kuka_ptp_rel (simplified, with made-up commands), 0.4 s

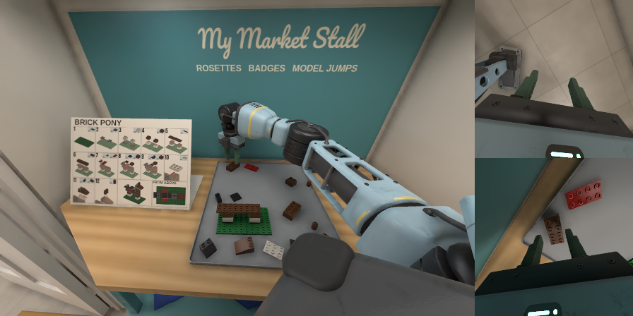R joints 122 43 -87 45 -93 95 -93, 641 -478 913, -1 -1 -100, -100 -10 2, 45. L joints 22 16 -69 27 -134 22 -155, -33 293 260, -32 0 -95, 1 100 0, 60. Torso joints 361. Base. Head -45 31. Camera 194 -64 1285, 61 -61 -52, -71 -71 0

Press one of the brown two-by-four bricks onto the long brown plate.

R: PTP_REL {A1 -1.55, A2 0.45, A3 0.01, A4 0.55, A5 -0.03, A6 -1.51, A7 0.12}
L: PTP_REL {A1 -0.02, A2 0.06, A3 -0.01, A4 0.15, A5 -0.18, A6 0.08, A7 0.22}
